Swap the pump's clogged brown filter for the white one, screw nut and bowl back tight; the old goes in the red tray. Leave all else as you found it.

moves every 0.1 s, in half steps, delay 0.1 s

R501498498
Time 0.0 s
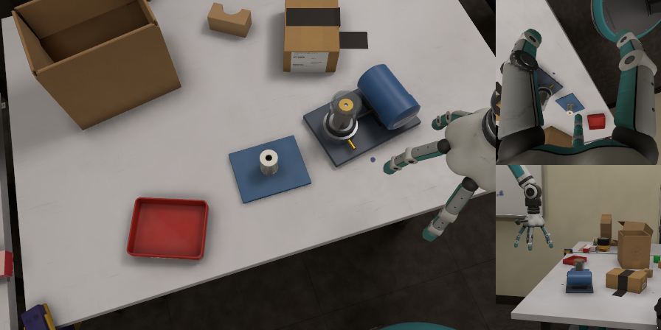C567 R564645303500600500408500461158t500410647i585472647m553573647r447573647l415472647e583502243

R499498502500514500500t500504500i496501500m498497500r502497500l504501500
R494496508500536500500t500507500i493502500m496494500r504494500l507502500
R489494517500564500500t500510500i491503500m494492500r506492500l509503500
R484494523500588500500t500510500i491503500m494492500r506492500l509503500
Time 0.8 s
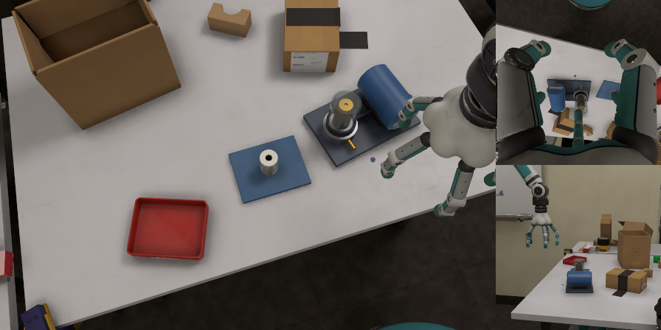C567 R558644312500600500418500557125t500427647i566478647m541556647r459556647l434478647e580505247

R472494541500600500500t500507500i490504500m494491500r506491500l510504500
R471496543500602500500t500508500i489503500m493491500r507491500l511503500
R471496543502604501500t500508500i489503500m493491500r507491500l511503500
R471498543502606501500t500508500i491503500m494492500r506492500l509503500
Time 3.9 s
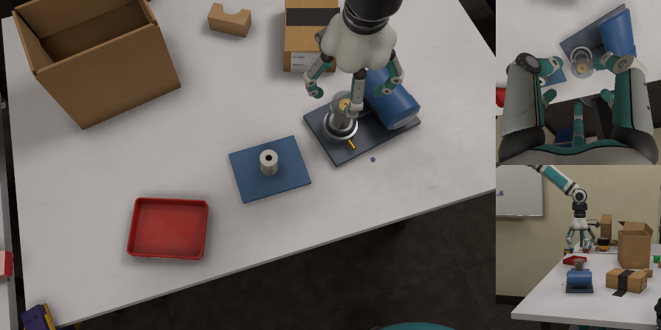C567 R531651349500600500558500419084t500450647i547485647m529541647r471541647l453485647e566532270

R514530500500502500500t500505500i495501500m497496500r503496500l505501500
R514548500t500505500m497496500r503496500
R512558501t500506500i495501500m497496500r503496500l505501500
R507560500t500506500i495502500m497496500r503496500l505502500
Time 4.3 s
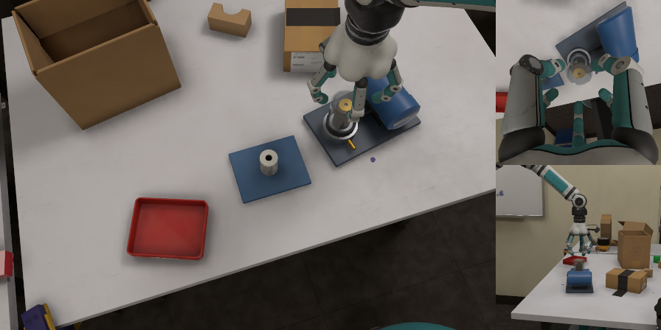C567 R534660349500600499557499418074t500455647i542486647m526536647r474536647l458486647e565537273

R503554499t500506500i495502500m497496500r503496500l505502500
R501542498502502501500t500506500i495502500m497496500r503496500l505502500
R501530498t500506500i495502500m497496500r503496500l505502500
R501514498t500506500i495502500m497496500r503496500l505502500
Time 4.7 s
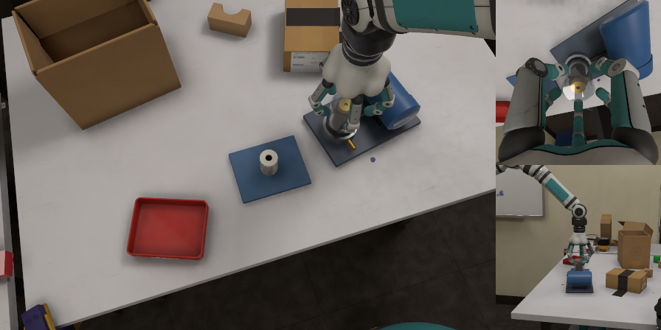C567 R534670349500600500557500418060t500463647i536488647m523532647r477532647l464488647e564543276

Rt500506500i495502500m497496500r503496500l505502500
Rt500501500i495501500m497496500r503496500l505501500
R504498498i495501500m497496500r503496500l505501500
Rt500506498i494502498m497495498r503495498l506502498
Rt500515494i485505493m491487493r509487493l516505493
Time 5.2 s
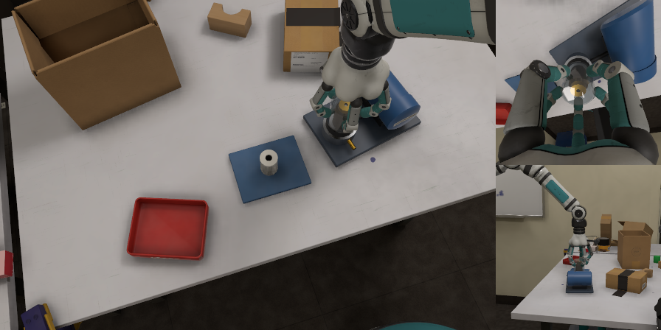C567 R534670349500600500557500418053t500466647i532489647m520528647r479528647l467489647e564543276

Rt500521491i476509487m485480488r515480488l525509487
Rt500522490i474509486m484478487r516479487l527509486
hold
Rm485478488
Rl526508487
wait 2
R503496499500484500500
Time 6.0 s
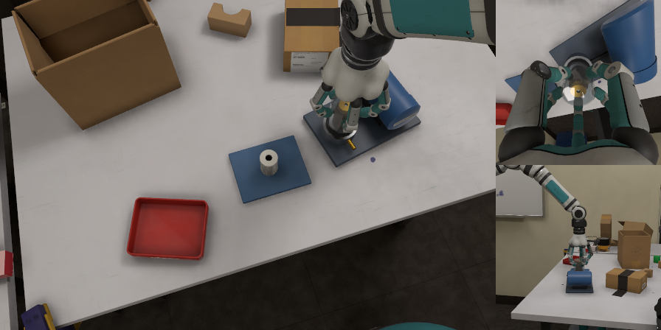C567 R534671349500600500557500418050t500468646i531490646m519527646r480527646l469490646e564543276

R503496499500466500500
R501496498500446500500
R502496497500430500500t500520491i475506488m488477488r519481488l525511487
R502496497500412500500
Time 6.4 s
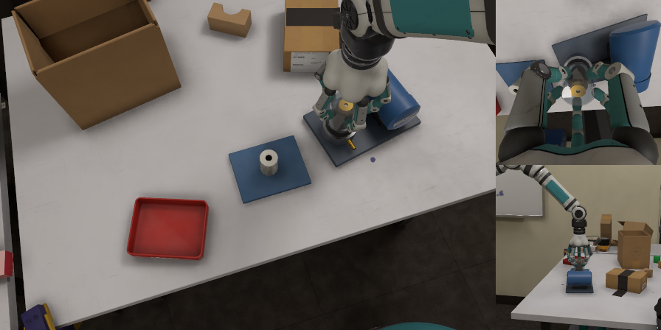C567 R534671349500600500582500443050t500468646i531491646m518528646r479526646l469488646e564543276

R502496497500400500500
R501496498500394500500
R501496498500394500500
R502496497500394500500
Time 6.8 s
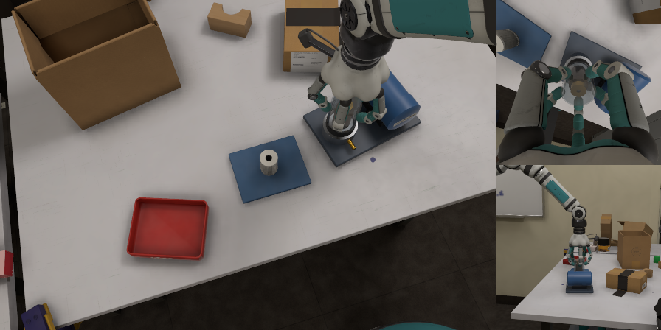C567 R533671349500600500599500514050t500468646i531490646m520527646r481527646l469490646e564543276

R504496498500394500500
R503496499500394500500i475508487r515479488
R503496499500394500500
R502496497500394500500
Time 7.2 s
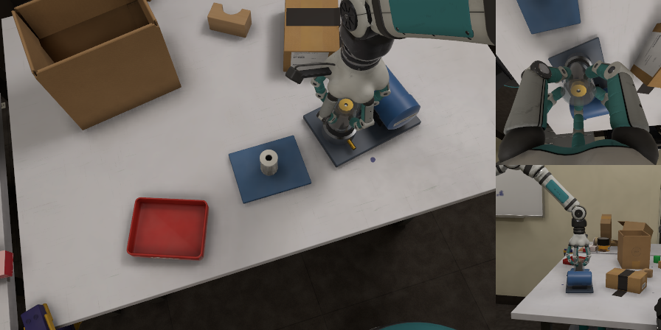C567 R534671349500600500560500580050t500468646i531490646m520527646r481527646l469490646e564543276

R502496497500394500500
R504496498500394500500
R504496498500396500500
R503496499500396500500
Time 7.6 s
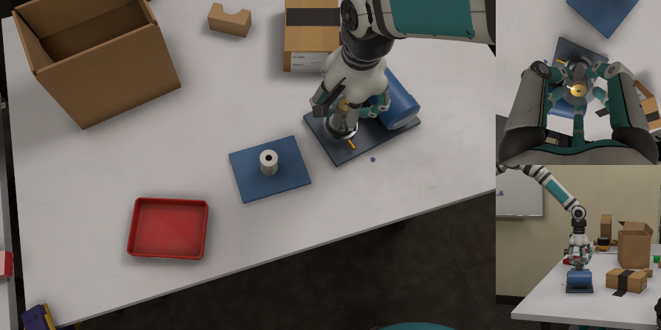C567 R534670349500600500487500599050t500468646i531490646m520527646r481527646l469490646e564543276

R503496499500394500500l526508487
R504496498500394500500
R502496497500394500500
R501496498500394500500
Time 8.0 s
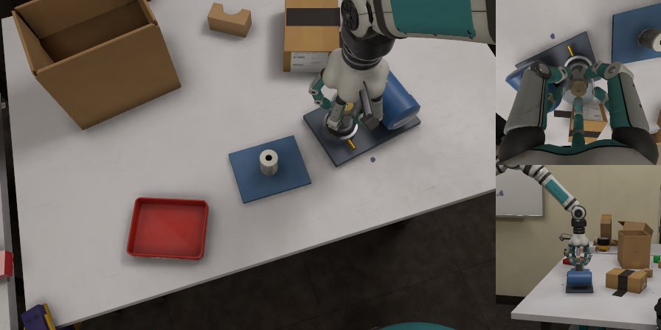C567 R534670349500600500421500562050t500468646i531490646m520527646r480527646l469490646e564543276

R503496499500394500500
R504496498500394500500
R504496498500394500500
R503496499500396500500
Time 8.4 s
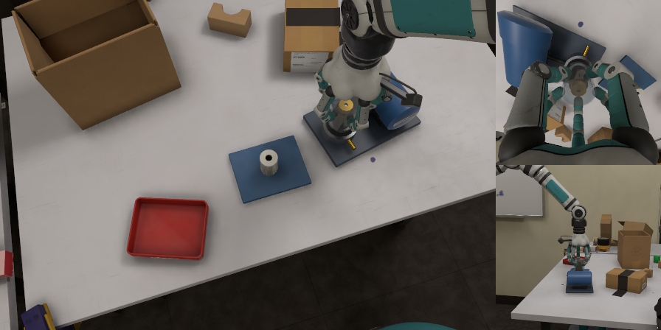C567 R534670349500600500401500488050t500468646i531490646m520527646r480527646l469490646e564543276

R503496499500396500500
R501496498500394500500
R501496498500394500500
R503496499500394500500
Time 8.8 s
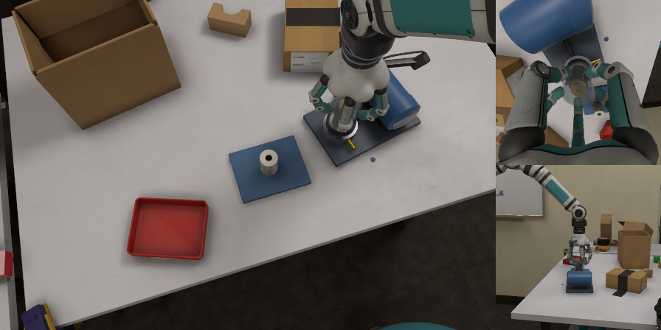C567 R534670349500600500437500422050t500468646i531490646m520527646r480527646l469490646e564543276

R504496498500394500500
R504496498500394500500
R504496498500402500500
R504496498500438500500
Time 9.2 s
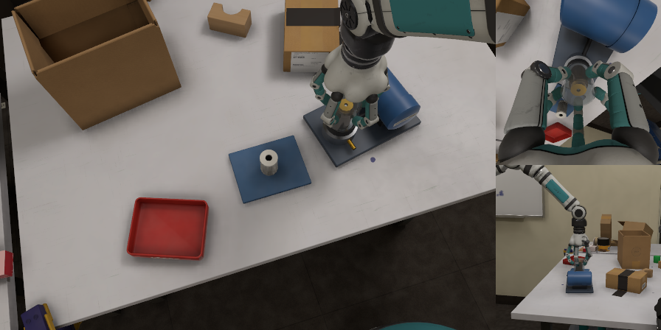C567 R534670349500600500508500400050t500468646i531490646m520527646r480527646l469490646e564543276

R504496498500476500500
hold
hold
R503498499500500500500
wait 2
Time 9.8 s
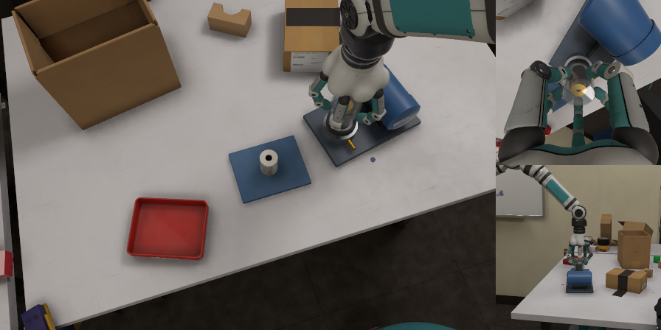C567 R534670349500600500519500402050t500468646i531490646m520527646r480527646l469490646e564543276

Ri475509487l526507487
Rt500517493i478508490m488480490r513482490l523506489
R504498498500502500500t500507498i490503497m495491497r506492497l510503497
R504496498t500499500i500499500m500500501r500500501l500501500
R504496498500504500500m500501500r500501500l499500500
Ri500500499r500500499
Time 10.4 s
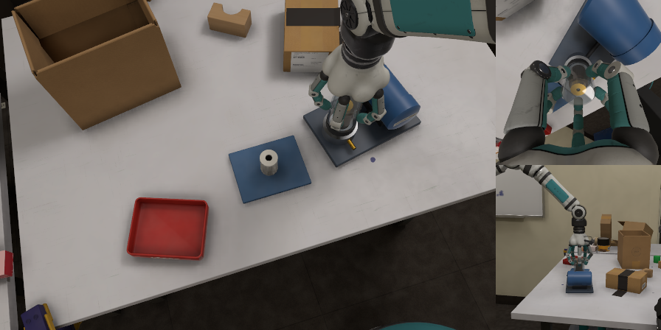C567 R534670349500600500518500402054t500466647i532488647m521528647r479528647l467490647e564543276

Rt500500499i500501499m500501499r500500499l500500499
R503498499500504500500t500499499i502500499m501502499r499501499l499499499
R503498499500538500500t500497500i504500500m502503500r498503500l497499500
R501498498500578500500t500497500m502502500r498503500l497499500
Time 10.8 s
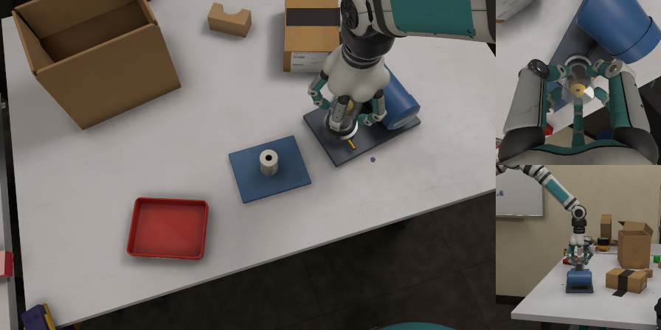C567 R534670349500600500506500400057t500464646i534488646m522530646r478530646l465489646e564543276

R501498498500602500500i502500500m501500500r499501500l499499500
R501498498502606501500
R503498499502608501500m500500501
R501498498500608500500
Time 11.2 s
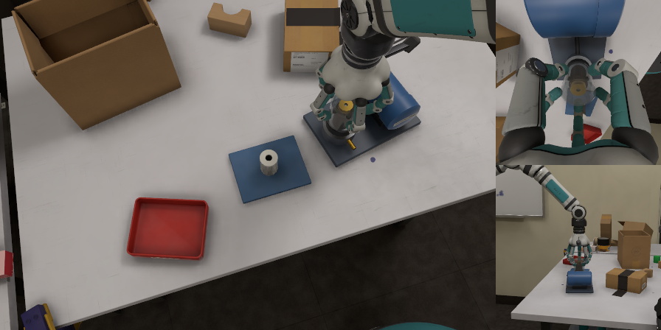C567 R534670349500600501435500424061t500462646i536488646m523531646r477531646l464488646e564543276

R501498498500606500500m500501500
R501498498500606500500
R503498499500608500500
R503498499500608500500
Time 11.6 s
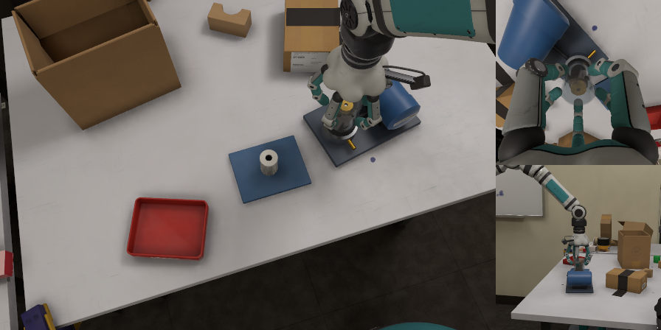C567 R534670349501600500400501492061t500462646i536488646m523531647r477531646l464488646e564543276

R501498498502606501500
R501496498502606501500
R501498498499608502500
R503498499499608502500
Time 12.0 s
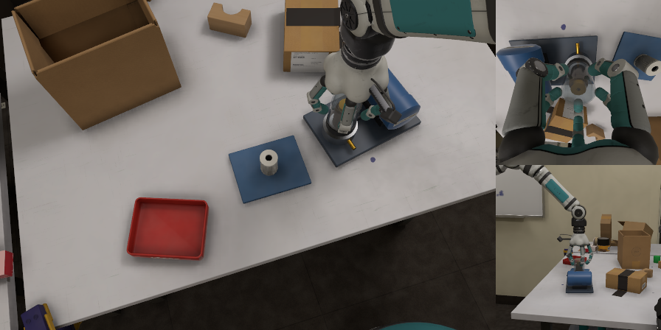C567 R534670349500600500424500565061t500462646i536488646m523532646r477531646l464488646e564543276

R503498499500608500500
R501498498500606500500
R501498498500606500500
R503498499500608500500
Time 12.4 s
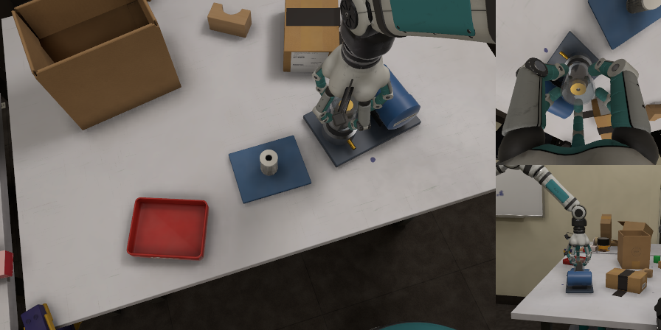C567 R534670349500600500493500600061t500462646i536488646m523532646r477531646l464488646e564543276

R503498499500608500500
R501498498502606501500
R501498498502604501500
R501496498500572500500
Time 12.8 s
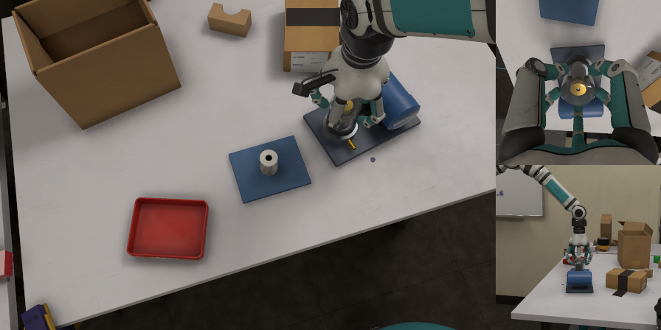C567 R534670349500600500566500575061t500462646i536488646m523532646r477531646l464488646e564543276

R503498499500530500500
hold
hold
R502498497t500501500m500499500
R502498497500498500500t500504500i497501500m498496500r502497500l504501500
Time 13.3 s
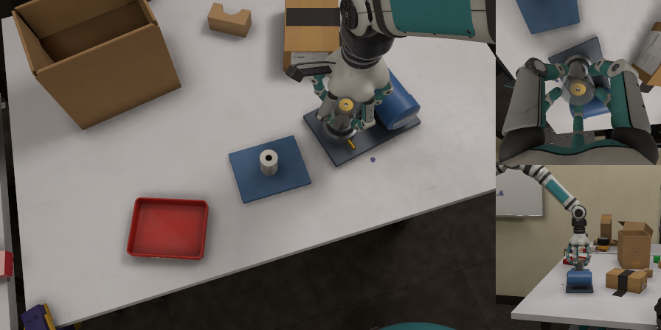C567 R534670349500600500575500566061t500462646i536488646m523531646r477531646l464488646e564543276

Rt500505500m497496500l504502500
R503498499500498500500t500505500i496501500m497496500r502497500l504502500
Rt500500501i496501500m497496500r502497500l504502500
R503498499500490500500t500499500m500501500r501500501l499500500
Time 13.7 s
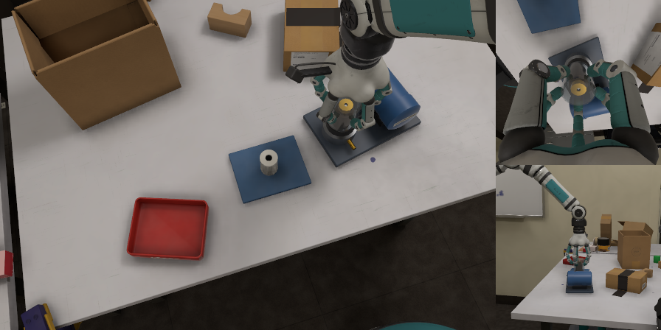C567 R534670349500600500574500567054t500466647i533489646m521528647r479529646l467489647e564543276

R503498499500454500500t500506498i495501499m496495498r503496499l506502498
R501498498500416500500t500514495i486505494m490486493r510488494l516506493
R501498498500396500500t500520491i476507488m485478487r515479488l526509487
R503498499500394500500t500520490i475507487m484477486r516478487l527509486
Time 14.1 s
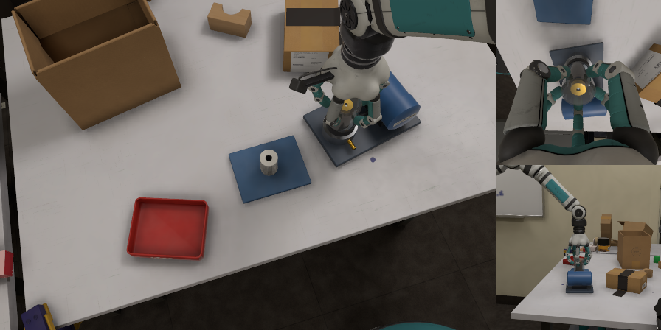C567 R534670349500600500541500591051t500467647i531490646m519527646r480528646l468489646e564543276

R503496499500394500500t500519491i476507488m485478487l526509487
R503496499500392500500
R503496499500392500500r514479488
R503496499500392500500
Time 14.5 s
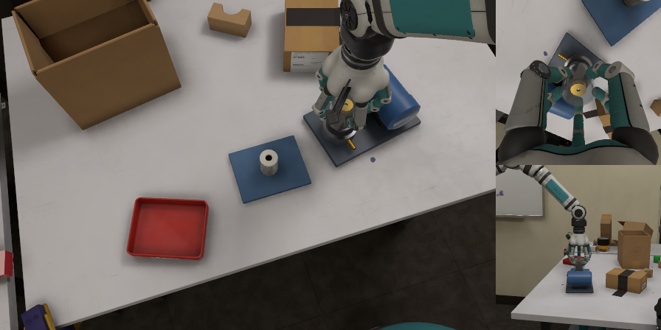C567 R534670349500600500464500593050t500468646i531490645m519527646r480527646l469489646e564543276

R502496501500392500500
R502496501500392500500
R501496498500392500500
R501496498500394500500
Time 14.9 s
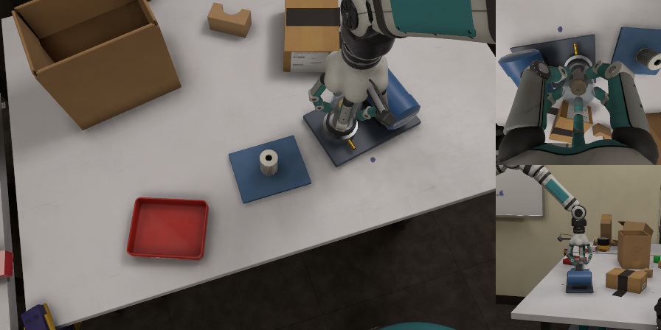C567 R534670349500600500408500540050t500468646i531490645m519527646r480527646l469489646e564543276

R500496500500394500500
R501496498500392500500
R501496498500392500500
R501494498500392500500r514478488l525510488
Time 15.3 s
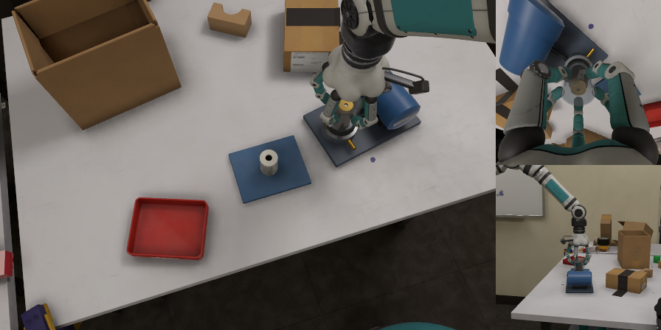C567 R534670349500600500407500463050t500468646i531490645m519527646r480527646l469489646e564542276

R501494498500392500500
R501492498500392500500
R501492498500394500500
R501490498500394500500
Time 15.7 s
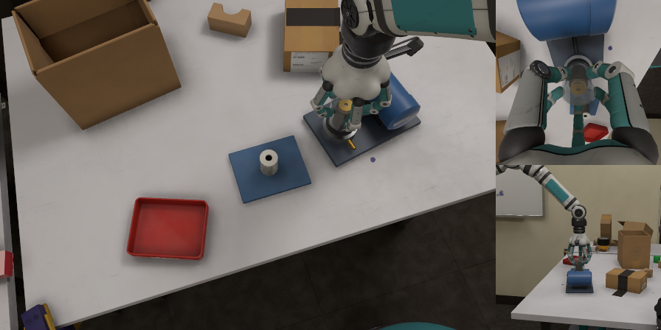C567 R534670349500600500461500408050t500468646i531490645m519527646r480527646l469489646e564542276

R501492498500400500500
R502498497500436500500
R503500499500476500500
R503498499
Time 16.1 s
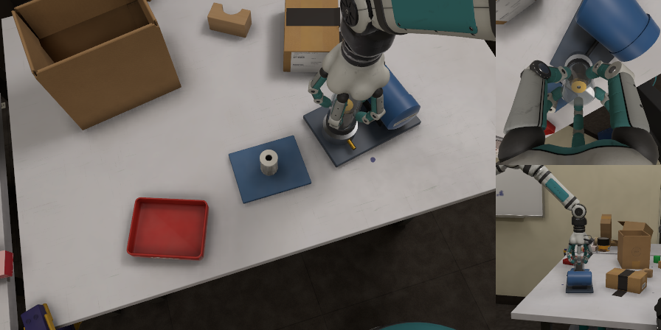C567 R533669349500600500518500402050t500468646i531490645m519527646r480527646l469490646e564542275

hold
hold
hold
R503482499500522500500
R503462499500546500500i476506488r513477487l525510487
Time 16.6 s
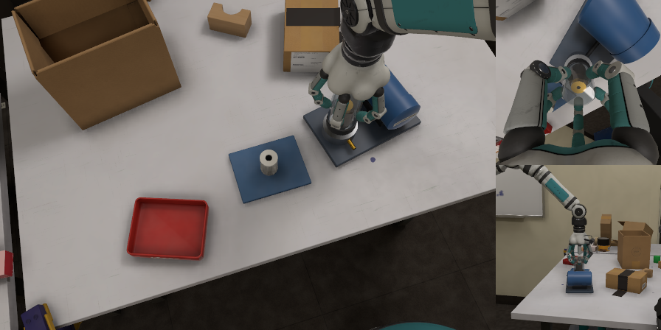C567 R534668349500600500517500401050t500468646i531490645m519527646r480527646l469490646e565541275

R501438498500572500500
R502422497500590500500
R501412498500600500500i478508489m484480488l525512487
R506412494500602500500
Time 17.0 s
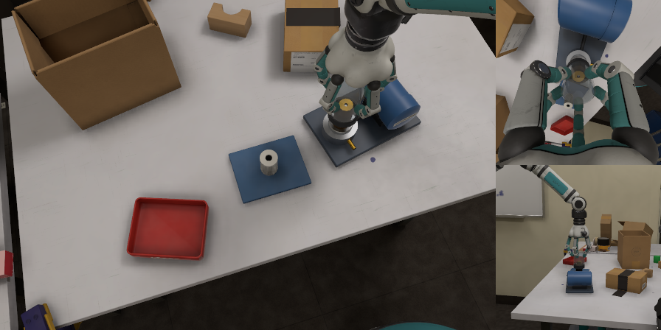C567 R534655349500600500461500408050t500468646i530489645m521525646r480528646l469489646e566533271

R528432473500604500500
R553460449500604500500
R567494432499602502500
R570518429499602502500m482481488r512476487l525513487
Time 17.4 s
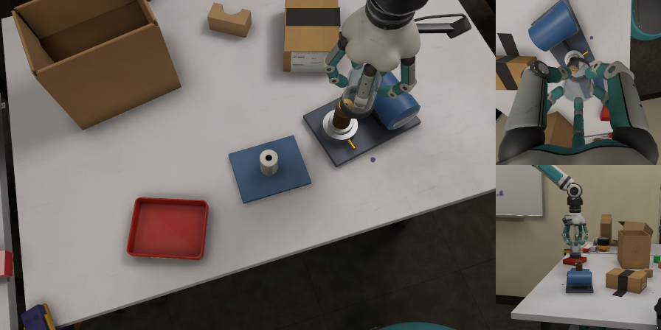C567 R541643342500600501408500460050t500468646i530489645m521526646r480528646l469489646e572520263

R566542434498602499500
R559558441498602499500
R550572451500604500500
R538580461500604500500
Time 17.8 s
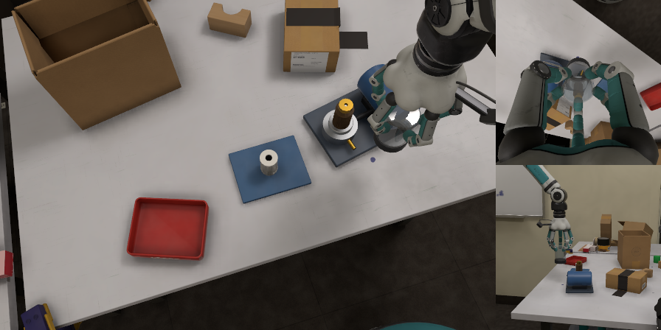C567 R554654329500600500406500534050t500469646i529490645m520526646r479528646l468489646e576518262

R526582472500602500500
R517576482500598500500
R510564492500582500500
R505550496500560500500i479507490m482481488r513475487l524514487
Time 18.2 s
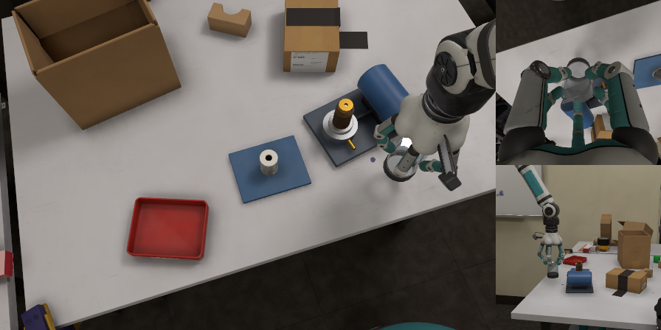C567 R559671324500600500453500588050t500469646i529490645m520526646r479528646l468489646e575525269

R502530497500532500500
R501514498
hold
hold
